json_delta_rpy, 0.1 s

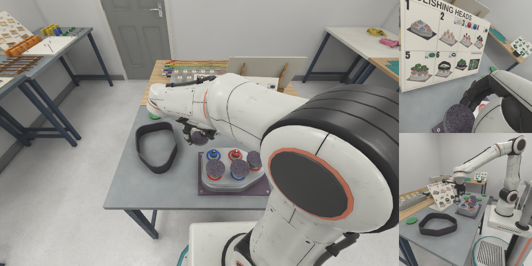R 491 138 155, 0 1 -100, 45 -89 -1, 69, tips 21 20 177, 34 111 178, 9 109 178, -14 60 79, -31 59 72. Base. Camera 19 155 713, 66 -2 -75, -3 -100 0

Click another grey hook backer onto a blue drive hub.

{"arm": {"position": {"x": -10.9, "y": -18.3, "z": -1.9}, "grip": 0.40}}
